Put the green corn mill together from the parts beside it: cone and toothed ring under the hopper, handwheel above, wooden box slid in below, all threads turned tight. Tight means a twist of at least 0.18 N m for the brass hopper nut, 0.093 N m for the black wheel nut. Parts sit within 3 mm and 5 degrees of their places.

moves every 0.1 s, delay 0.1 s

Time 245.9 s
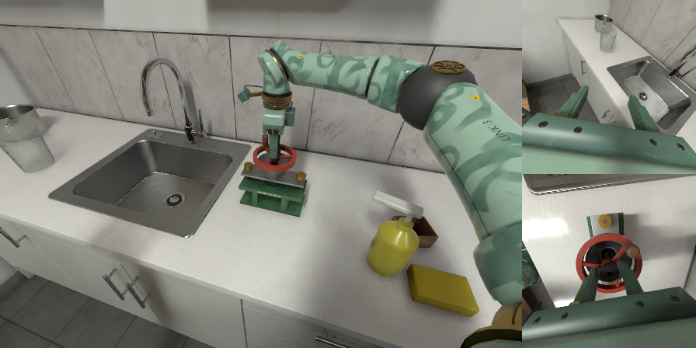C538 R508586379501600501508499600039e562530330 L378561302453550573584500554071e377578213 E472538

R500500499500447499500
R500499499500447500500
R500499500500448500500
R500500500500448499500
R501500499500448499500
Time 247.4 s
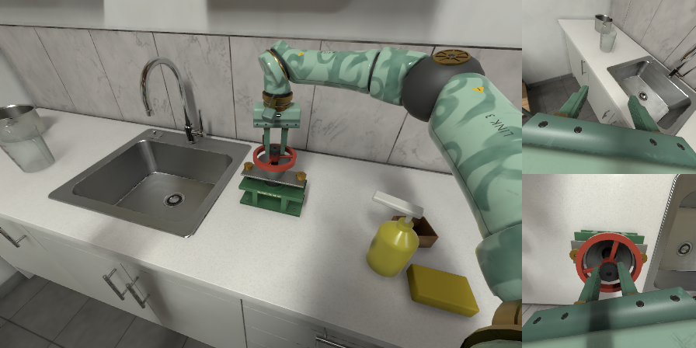C538 R508586379500600501400500502030e561527330 L378561302453550573584500554071e377578213 E472538

R500500499500539500500
R500500499500550500500e500506501
R500500499500552501500
R500500499500553501500
R500500499500553501500
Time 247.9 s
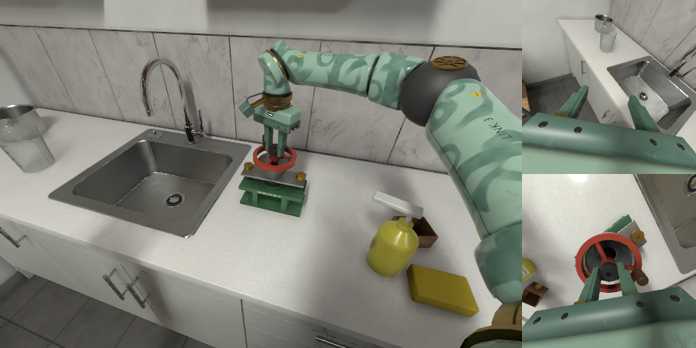C538 R508586379501600501440500580030e561529330 L378561302453550573584500554071e377578212 E472538

R500500499500552501500
R500500499500552501500
R500500499501553501500
R500500499501553501500
R500500499501553501500
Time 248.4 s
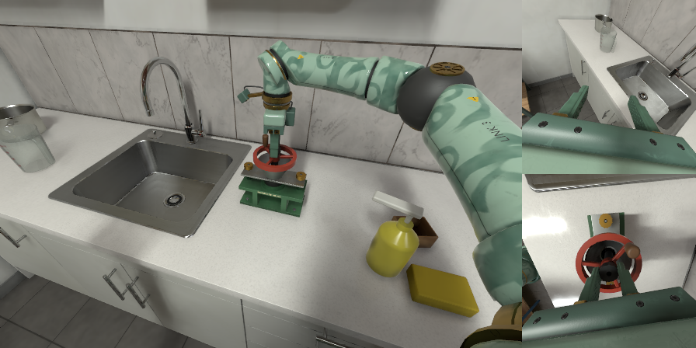C538 R508586379501600500526500597030e561531330 L378561302453550573584500554071e377578212 E472538

R500500499501552501500
R500500499500553501500
R500500499500553500500
R500500499500553500500
R500500499500553501500
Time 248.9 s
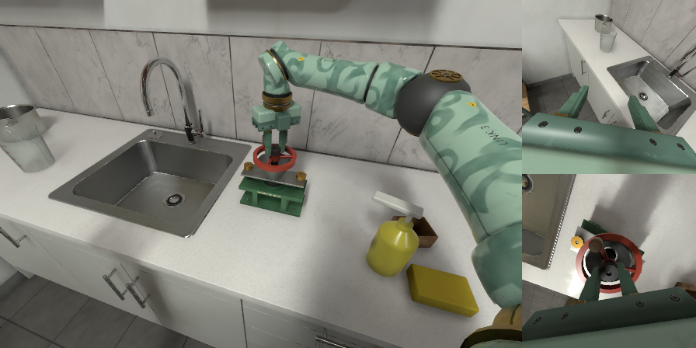C538 R508586379501600500598499520030e562534331 L378561302453550573584500554071e377578213 E472538

R500500499500553501500
R500500499500553500500
R500500499500552501500
R500500499500553501500e500510501
R500500499500553501500
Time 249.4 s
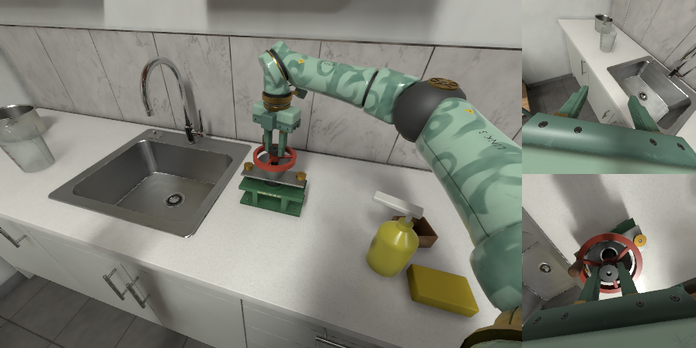C538 R508586379501600500569500428030e562537331 L378561302453550573584500554071e377578212 E472538

R500500499500553501500
R500500499500552501500
R500500500501552501500
R500500500501553501500
R500500500501552501500
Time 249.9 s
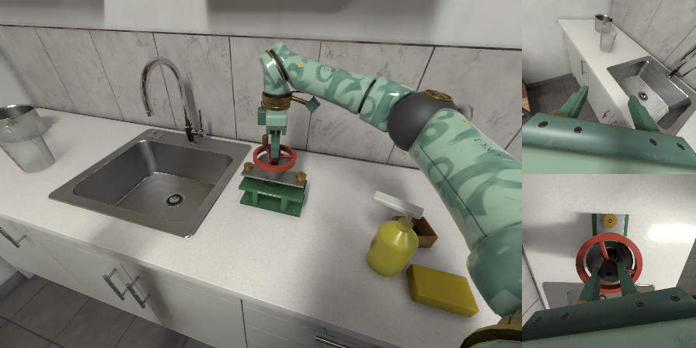C538 R508587379501600500476500403030e561541332 L378561302453550573584500554071e377579213 E472538

R500500500500553501500
R500500500500551501500
R500500500501535500500
R500500500500514500500
hold
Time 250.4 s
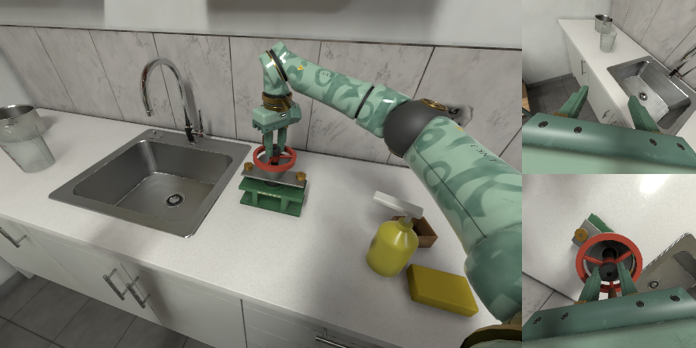C538 R508587379501600500418501443029e561544332 L378561302453550573584500554071e377579213 E472538

hold
R500500500500499500510
hold
hold
hold
R501499499500492500500
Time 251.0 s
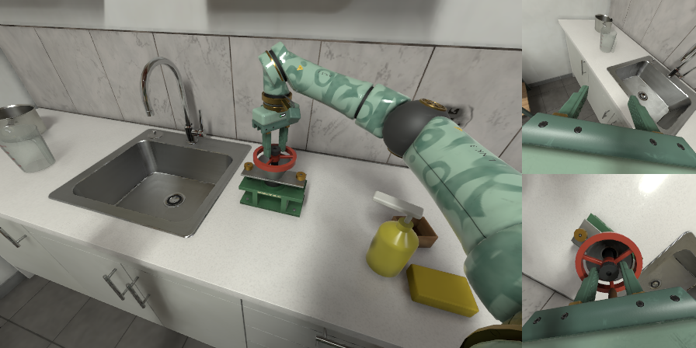C538 R508587379501600500418501443039e561544332 L378561302453550573584500554071e377579212 E472538

R501499499500471500500
R500499499500454500500
R500499500500448500500
R500499500500448500500
R500499500500447500500
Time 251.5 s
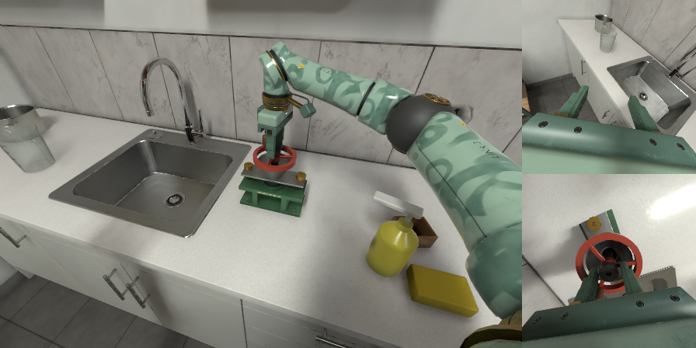C538 R508587379500600500474500403039e562541332 L378561302453550573584500554071e377579213 E472538

R500500499501448499500
R500499499501447499500
R500499499500447500500
R500499500499448500500
R501500500500447499500
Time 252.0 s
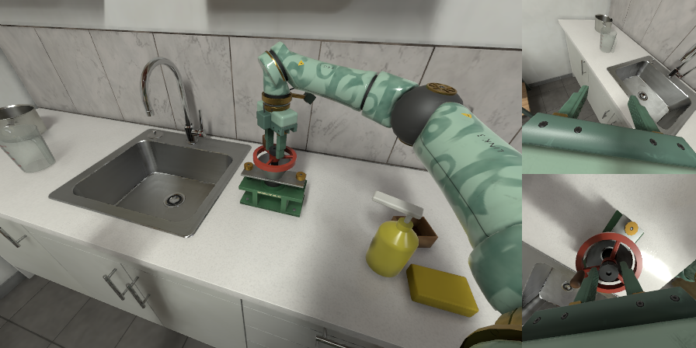C538 R508587379500600500568500427039e562537331 L378561302453550573584500554071e377579213 E472538

R500499500500447500500
R500499499500447500500
R500499499500448500500
R500499499500447499500
R500500500500447499500
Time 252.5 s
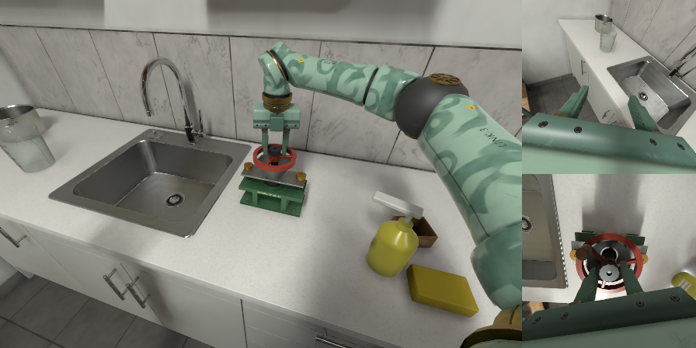C538 R508587379500600500598500519039e562534331 L378561302453550573584500554071e377579213 E472538

R500500500500448500500
R500499499500448500500
R501499499500447500500
R500499500500446500500
R500500500500447500500
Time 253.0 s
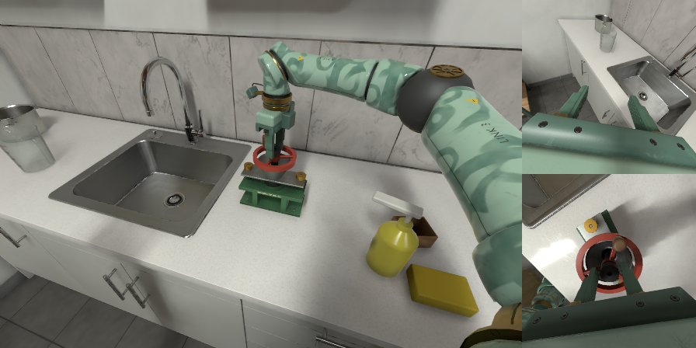C538 R508587379500600500536499593039e562531331 L378561302453550573584500554071e377579213 E472538

R500500499500447499500
R500499499500447499500
R500499500500447500500
R501499500500447500500
R501499500500447499500
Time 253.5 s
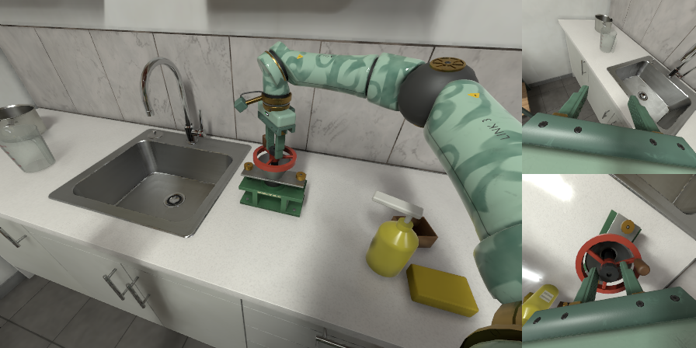C538 R508587379500600501440500580039e561529330 L378561302453550573584500554071e377579213 E472538

R500499499500447499500
R500500499500448500500
R500500499500456500500
R501500500500476499500
hold
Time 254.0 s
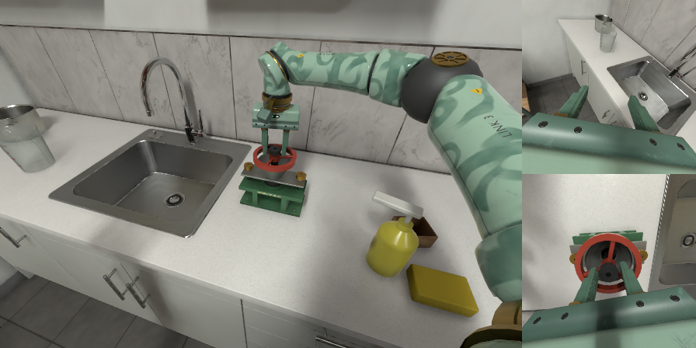C538 R508587379500600501400500502039e561527330 L378561302453550573584500554071e377579212 E472538

hold
hold
R500499499500500500482
hold
hold
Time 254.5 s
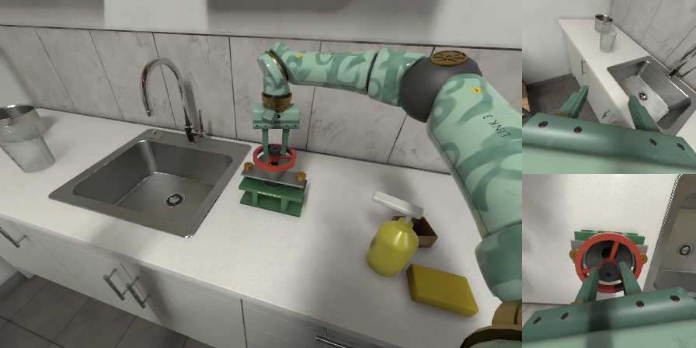C538 R508587379501600501400501501031e561527330 L378561302453550573584500554071e377579212 E472538

hold
R500499499500508501500
R500499499500529501500
R500499499500546501500
R499499499500552501500
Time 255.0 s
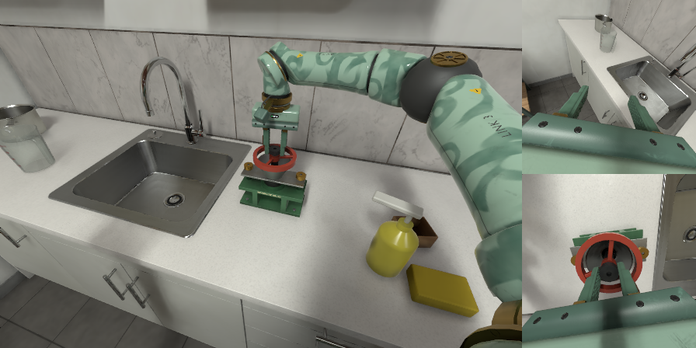C538 R508587379501600501408501539031e561528330 L378561302453550573584500554071e377579212 E472538

R499499499500552501500e501507501
R499499499501553501500
R500499499501553502500
R500499499501553502500
R500499499501553501500
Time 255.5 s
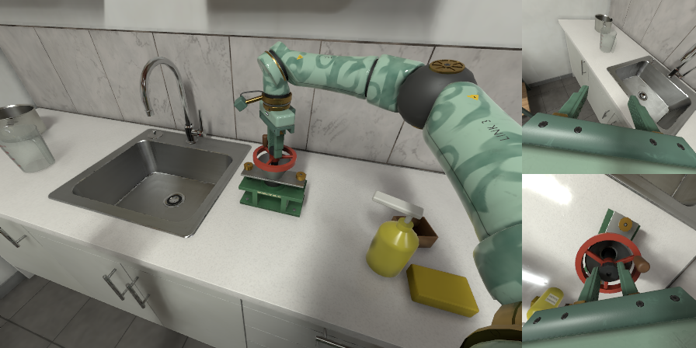C538 R508587379501600500484500599031e561531330 L378561302453550573584500554071e377578212 E472538

R500499499501553501500
R499499500501553501500
R500499500501553501500
R500499500501552501500
R500499499501552500500
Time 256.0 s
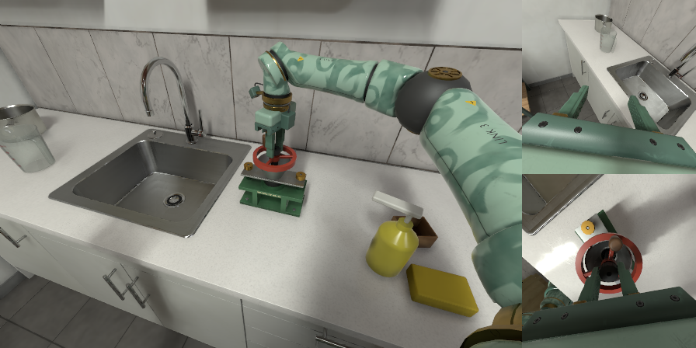C538 R508587379500600500576500565031e562533331 L378561302453550573584500554071e377578212 E472538

R500499499501553500500
R500499499501553500500
R500499499501553500500
R500499499501553500500
R500499499500553501500
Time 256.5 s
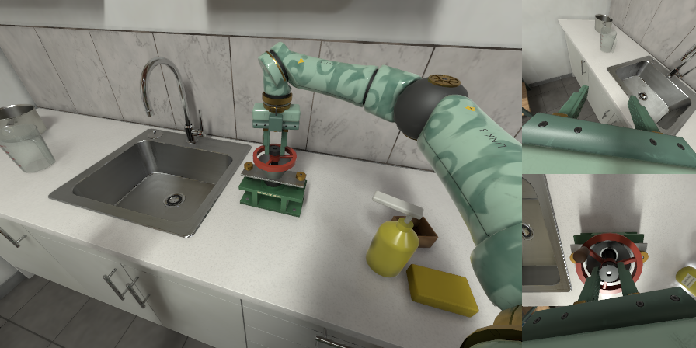C538 R508587379501600500596499470031e562536331 L378561302453550573584500554071e377578212 E472538

R500499499500553501500
R500499499500553500500
R500499500500552501500
R500499500501553501500
R500499500501553501500
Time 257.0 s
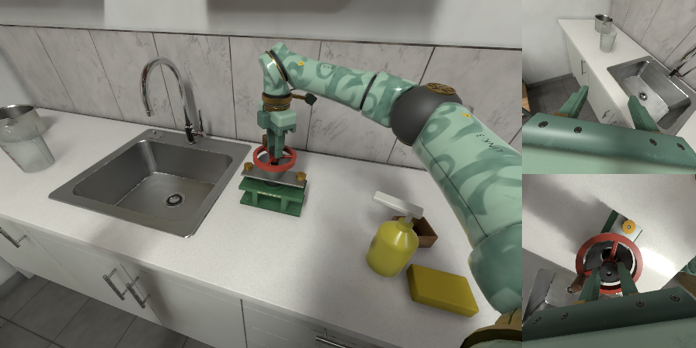C538 R508587379501600500535500406031e562538331 L378561302453550573584500554071e377579213 E472538

R500499500501553501500e501511500
R500499500501553501500
R500499500501553501500
R500499500501553501500
R500499500501544501500
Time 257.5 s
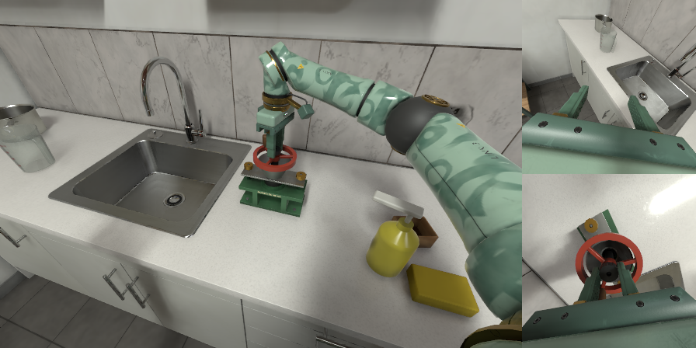C538 R508587379501600500432500427031e561543332 L378561302453550573584500554071e377578213 E472538

R500499500501524500500
hold
hold
R500499500501500500510
R500499500501500500509
